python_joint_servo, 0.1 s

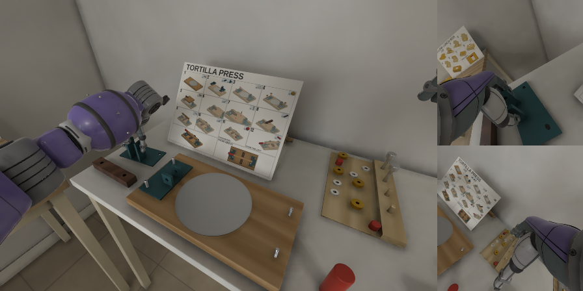R joints 125 52 -50 120 -98 112 -120, 444 -194 346, 0 0 -100, 100 0 0, 96, tips 15 -12 123, 21 106 124, 4 106 125, -13 107 122. L joints 96 41 -60 61 31 -98 93, 625 426 49, 0 0 -100, -15 -99 0, 40, tips 15 -19 124, 24 -74 125, 7 -74 125, -10 -40 60. Torso joints 411. Base. Camera 178 22 447, 78 20 -59, 25 -97 0
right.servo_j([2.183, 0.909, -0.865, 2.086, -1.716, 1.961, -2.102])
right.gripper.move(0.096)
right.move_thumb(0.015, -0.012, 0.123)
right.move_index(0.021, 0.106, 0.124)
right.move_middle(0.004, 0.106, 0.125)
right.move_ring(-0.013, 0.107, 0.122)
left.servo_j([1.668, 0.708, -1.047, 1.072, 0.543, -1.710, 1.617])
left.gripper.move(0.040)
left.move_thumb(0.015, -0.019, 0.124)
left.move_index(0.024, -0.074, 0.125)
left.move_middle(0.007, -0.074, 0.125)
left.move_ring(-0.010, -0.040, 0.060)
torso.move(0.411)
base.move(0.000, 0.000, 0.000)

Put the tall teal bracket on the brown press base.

right.servo_j([2.183, 0.910, -0.864, 2.087, -1.715, 1.961, -2.102])
left.servo_j([1.679, 0.712, -1.042, 1.082, 0.544, -1.726, 1.610])
left.gripper.move(0.025)
left.move_thumb(0.018, -0.053, 0.113)
left.move_index(0.022, -0.056, 0.121)
left.move_middle(0.006, -0.057, 0.120)
left.move_ring(-0.010, -0.041, 0.057)
